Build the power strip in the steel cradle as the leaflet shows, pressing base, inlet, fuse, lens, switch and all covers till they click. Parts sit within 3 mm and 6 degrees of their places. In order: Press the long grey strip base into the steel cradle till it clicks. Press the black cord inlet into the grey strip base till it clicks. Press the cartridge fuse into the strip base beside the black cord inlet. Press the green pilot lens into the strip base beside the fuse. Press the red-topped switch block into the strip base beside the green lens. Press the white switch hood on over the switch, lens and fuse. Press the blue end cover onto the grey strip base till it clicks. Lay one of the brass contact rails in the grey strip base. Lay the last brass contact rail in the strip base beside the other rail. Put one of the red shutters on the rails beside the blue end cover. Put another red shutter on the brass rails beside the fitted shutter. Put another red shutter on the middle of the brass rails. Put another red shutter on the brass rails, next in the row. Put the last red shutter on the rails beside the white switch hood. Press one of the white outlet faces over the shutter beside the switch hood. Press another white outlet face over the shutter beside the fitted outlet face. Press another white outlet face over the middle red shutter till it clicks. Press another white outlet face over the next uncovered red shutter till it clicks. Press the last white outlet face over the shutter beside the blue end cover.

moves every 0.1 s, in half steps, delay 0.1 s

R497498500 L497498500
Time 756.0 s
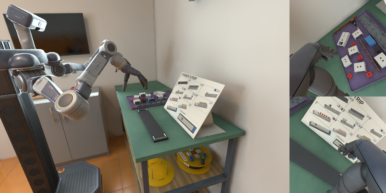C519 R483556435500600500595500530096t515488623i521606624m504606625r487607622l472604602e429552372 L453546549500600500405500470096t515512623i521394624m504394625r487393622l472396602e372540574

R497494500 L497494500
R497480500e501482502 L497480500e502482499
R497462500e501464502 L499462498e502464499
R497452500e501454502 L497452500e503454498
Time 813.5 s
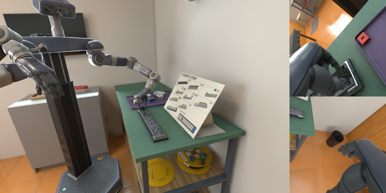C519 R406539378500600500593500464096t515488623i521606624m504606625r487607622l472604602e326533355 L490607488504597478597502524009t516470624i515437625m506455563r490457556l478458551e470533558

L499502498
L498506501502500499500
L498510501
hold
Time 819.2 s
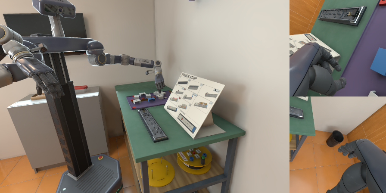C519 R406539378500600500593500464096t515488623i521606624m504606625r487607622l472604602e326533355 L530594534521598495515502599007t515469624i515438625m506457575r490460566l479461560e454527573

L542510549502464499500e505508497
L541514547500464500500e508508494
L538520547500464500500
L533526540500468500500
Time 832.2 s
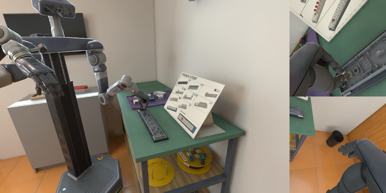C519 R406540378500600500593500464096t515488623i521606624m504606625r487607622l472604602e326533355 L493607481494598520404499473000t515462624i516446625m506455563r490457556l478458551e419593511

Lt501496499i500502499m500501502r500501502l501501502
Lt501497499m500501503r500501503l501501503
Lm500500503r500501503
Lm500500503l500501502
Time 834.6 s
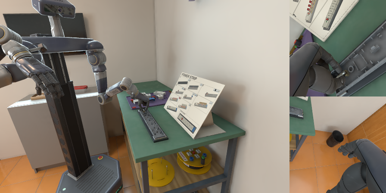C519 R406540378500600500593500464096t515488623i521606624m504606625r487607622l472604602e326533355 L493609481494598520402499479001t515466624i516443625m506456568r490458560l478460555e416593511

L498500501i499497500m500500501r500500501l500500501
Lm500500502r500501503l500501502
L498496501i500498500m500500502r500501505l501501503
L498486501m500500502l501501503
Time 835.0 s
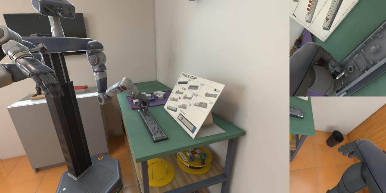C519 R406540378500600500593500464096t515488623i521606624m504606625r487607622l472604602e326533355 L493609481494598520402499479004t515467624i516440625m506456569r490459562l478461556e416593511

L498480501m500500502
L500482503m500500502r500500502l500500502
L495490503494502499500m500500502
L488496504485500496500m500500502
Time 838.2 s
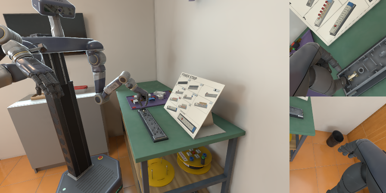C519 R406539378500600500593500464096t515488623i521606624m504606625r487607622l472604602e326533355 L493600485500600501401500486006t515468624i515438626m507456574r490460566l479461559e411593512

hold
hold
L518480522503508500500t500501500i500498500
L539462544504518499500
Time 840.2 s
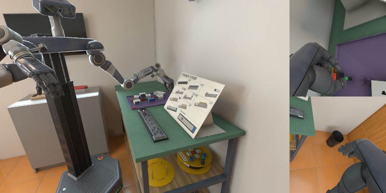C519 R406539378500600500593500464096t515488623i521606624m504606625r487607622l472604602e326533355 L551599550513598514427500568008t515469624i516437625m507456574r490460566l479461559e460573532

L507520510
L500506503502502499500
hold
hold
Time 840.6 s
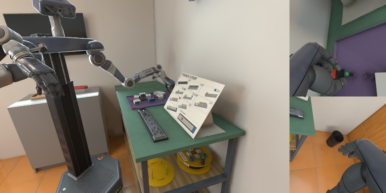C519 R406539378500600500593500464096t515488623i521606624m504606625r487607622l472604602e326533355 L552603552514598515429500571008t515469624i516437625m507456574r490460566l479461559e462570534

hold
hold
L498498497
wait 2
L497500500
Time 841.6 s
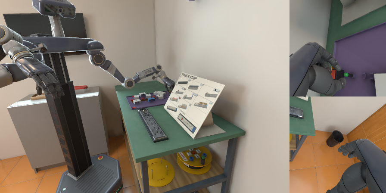C519 R406539378500600500593500464096t515488623i521606624m504606625r487607622l472604602e326533355 L552603551514598515429500571008t515469624i516437625m507456574r490460566l479461559e462571534

L497536500
L498524501
L498512501
hold
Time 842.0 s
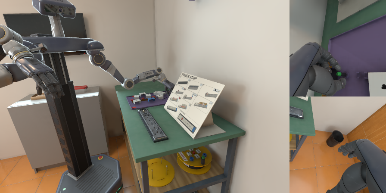C519 R406539378500600500593500464096t515488623i521606624m504606625r487607622l472604602e326533355 L552610551514598515429500571008t515469624i516437625m507456574r490460566l479461559e461572533

hold
Lt500496500i500502500
Lt500495500i500503500
hold
Lt500497500i500503500
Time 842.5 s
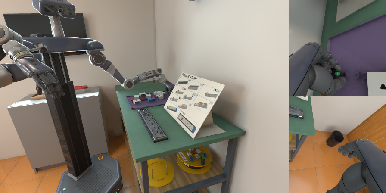C519 R406539378500600500593500464096t515488623i521606624m504606625r487607622l472604602e326533355 L552610551514598515429500571003t515466624i516439625m507456574r490460566l479461559e461572533

Lt500498500i500503500
Li500501500
Lt501494498i501505498m500501499r500500499l500500499
Lt501490497i502509497m500500497r500500497l501500497
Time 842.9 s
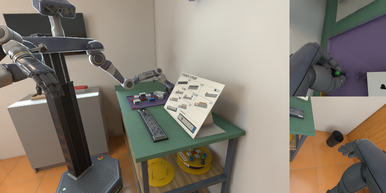C519 R406539378500600500593500464096t515488623i521606624m504606625r487607622l472604602e326533355 L552610551514598515429500571000t515464624i516441625m507456574r490460566l479461559e461572533

L497496500t501490497
L496478498m500500497r500500497l501499497
L489462495m500500497r500500497l501499497
L471458486498500501500m500500497
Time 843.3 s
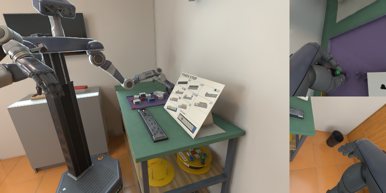C519 R406539378500600500593500464096t515488623i521606624m504606625r487607622l472604602e326533355 L552609551515598515429500571000t515462624i517442625m507456571r490460563l479461556e461572533

L456466480i501509497m500500497r500500497l500500498
L468480486500500503500
L487494495m500500497r500500497l500500498
hold
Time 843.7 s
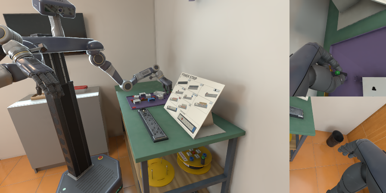C519 R406539378500600500593500464096t515488623i521606624m504606625r487607622l472604602e326533355 L546602548514598515429499571000t515462624i517443625m507456567r490460560l479460554e458575532

L500500500
Lm500500497r499499498l500499499
hold
L489486488
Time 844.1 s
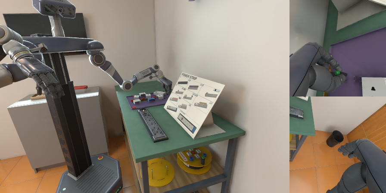C519 R406539378500600500593500464096t515488623i521606624m504606625r487607622l472604602e326533355 L546602548513598514429499571000t515462624i517443625m507456565r490459557l479460552e458575532

L475466469500500503500
L461462445498500504500m500499500r500498499l500499499
L449470426499500506500
L441482414497500507500
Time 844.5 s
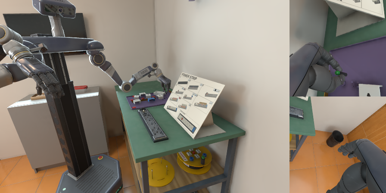C519 R406539378500600500593500464096t515488623i521606624m504606625r487607622l472604602e326533355 L540596539511598514429498571000t515462624i516443625m507455563r490458556l478459551e454579527

L439490414497500507500
L439494414496500508500
L440496412497500510500
L440498412499500508500
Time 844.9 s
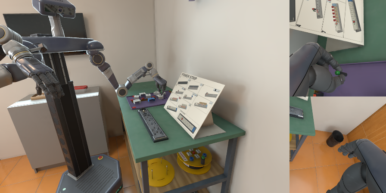C519 R406539378500600500593500464096t515488623i521606624m504606625r487607622l472604602e326533355 L528594522507599513429496571000t515462624i516443625m507455563r490457556l478458551e448584522

L440500412497500507500
L439502414496500508500
L439504414496500508500
L440508412497500507500
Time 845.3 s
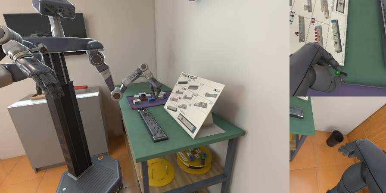C519 R406540378500600500593500464096t515488623i521606624m504606625r487607622l472604602e326533355 L515594503502599511429493571000t515462624i516443625m507455563r490457556l478458551e439589515

L440510415499500508500
L443514420497502507500
L449520428497502507500
L461526445
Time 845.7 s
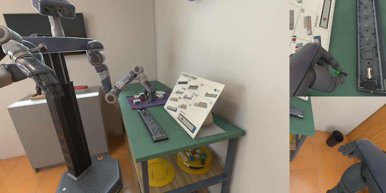C519 R406540378500600500593500464096t515488623i521606624m504606625r487607622l472604602e326533355 L502596484497599510430491571000t515462624i516443625m507455563r490457556l478458551e430591512

L474530464498500504500
L487526482
L495514496
hold
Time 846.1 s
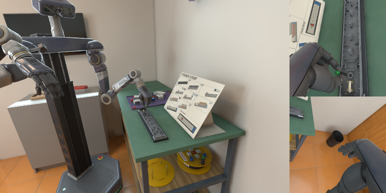C519 R406540378500600500593500464096t515488623i521606624m504606625r487607622l472604602e326533355 L496602475494599509430489571000t515462624i516443625m507455563r490457556l478458551e424592511

hold
hold
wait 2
L501498504
hold
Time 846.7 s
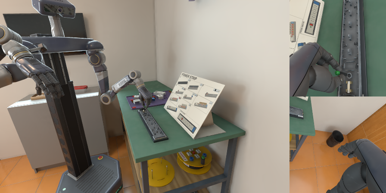C519 R406540378500600500593500464096t515488623i521606624m504606625r487607622l472604602e326533355 L495602475494599509431489571000t515462624i516443625m507455563r490457556l478458551e423592511

hold
hold
L497514502498500501500
L496524501t502491497i501508497
L497520502498500501500
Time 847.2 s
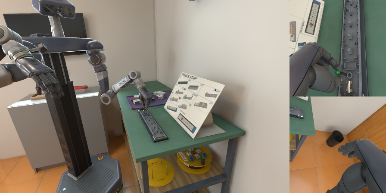C519 R406540378500600500593500464096t515488623i521606624m504606625r487607622l472604602e326533355 L495603475493599508431489571000t515462624i516443625m507455563r490457556l478458551e423592511

L497512502
hold
L501502502
hold
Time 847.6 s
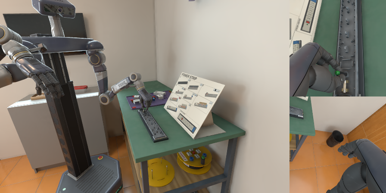C519 R406540378500600500593500464096t515488623i521606624m504606625r487607622l472604602e326533355 L495607475493599508431489571000t516462624i516443625m507455563r490457556l478458551e420593511

L501500502
L501500502
L501500502500500497500
hold
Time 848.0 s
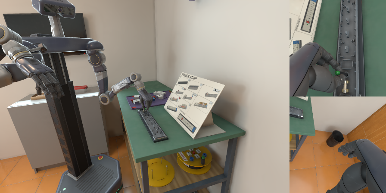C519 R406540378500600500593500464096t515488623i521606624m504606625r487607622l472604602e326533355 L496607475493599508431489571000t516462624i516443625m507455563r490457556l478458551e420593511

hold
L494502502502500486500
L490502500506500471500
L487502499506500467500
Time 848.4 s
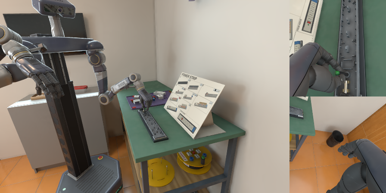C519 R406540378500600500593500464096t515488623i521606624m504606625r487607622l472604602e326533355 L495607475498600509430492571000t516462624i516443625m507455563r490457556l478458551e418593511

L487502499504500468500
L491502501503502480500
hold
L501502502499500498500
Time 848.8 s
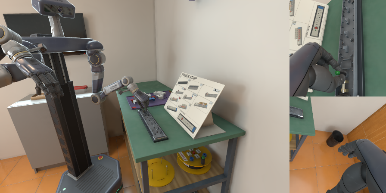C519 R406539378500600500593500464096t515488623i521606624m504606625r487607622l472604602e326533355 L494607475519597512430504572000t516462624i516443625m507455563r490457556l478458551e403592512

hold
hold
Lt501494498i501506498
Lt500498499i500502499
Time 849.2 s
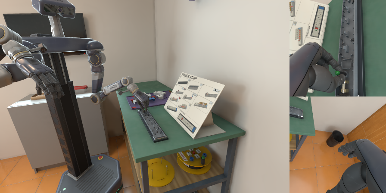C519 R406540378500600500593500464096t515488623i521606624m504606625r487607622l472604602e326533355 L494608475519597512430505571000t516462624i516443625m507455563r490457556l478458551e403592512

Lt500501500i500499500
Lt500502500i500498500
Lt500503500i500497500
Lt500504500i499496500
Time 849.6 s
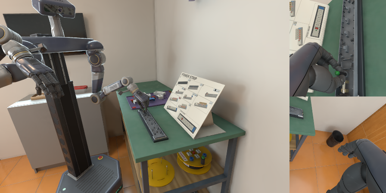C519 R406540378500600500593500464096t515488623i521606624m504606625r487607622l472604602e326533355 L494608475519597512430505571001t516464624i516441625m507455563r490457556l478458551e403592512

Lt500505500m500500502r500501501l500501501
Li500499500m500501503r500501502l500501502
L498496501t500503500i500499500m500501503r500501504l500501503
L498484501m500503505r500501503l501502506
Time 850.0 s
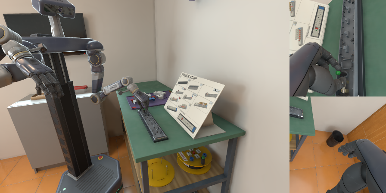C519 R406540378500600500593500464096t515488623i521606624m504606625r487607622l472604602e326533355 L494608475519597512430505571007t516469624i516437625m507456565r490458557l478459552e403592512

L500470503t499501501i499499501m500502505r500501506l500500504
L500468503m499500507l500500503
L498474504500500503500t499501500r500501504l500500502
L494486509494500512500r500500502
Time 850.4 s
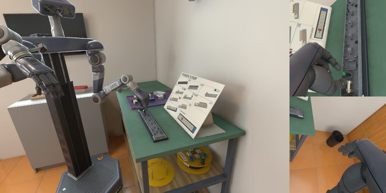C519 R406540378500600500593500464096t515488623i521606624m504606625r487607622l472604602e326533355 L494602475519597512430505572009t515470625i515436626m506457572r490459563l478460557e407592512

L492494513487500519500m500499502r500500502
L490500517483500524500l501500501
L492498516485500523500m500500501l501500501
L494498512490500514500
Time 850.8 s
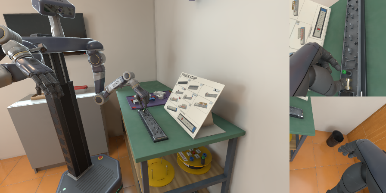C519 R406540378500600500593500464096t515488623i521606624m504606625r487607622l472604602e326533355 L492601477507600504430502571010t515471624i515436626m506456574r490460565l478460558e411593511

hold
Ll500500501
hold
L500500500
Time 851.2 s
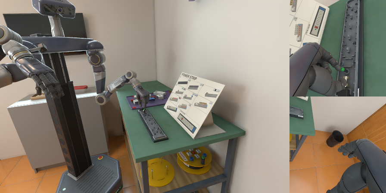C519 R406540378500600500593500464096t515488623i521606624m504606625r487607622l472604602e326533355 L491601478501600500430501571010t515471624i515436626m506457574r490460566l479461559e413593511

L502504499501502502500
L502508499
L500508500
L498508501
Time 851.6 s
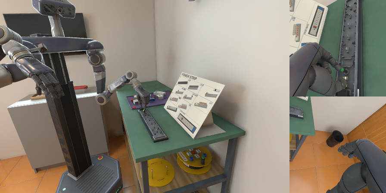C519 R406540378500600500593500464096t515488623i521606624m504606625r487607622l472604602e326533355 L492602477500600500430500572010t515471624i515436626m506457574r490460566l479461560e413593511

L498510504
L498514504
L498518504i500499500
L498522504i500498500
